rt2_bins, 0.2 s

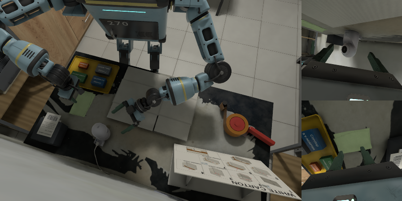R 387 -262 838, -1 -1 -100, 99 -17 -1, 52. L 503 -23 835, 50 -76 -41, 84 55 1, 106. Base. Camera 760 174 1727, -39 -6 -92, -10 100 -2

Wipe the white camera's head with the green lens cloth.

0 128 128 128 128 128 128 141 128 128 128 128 128 128 9 128 128 128
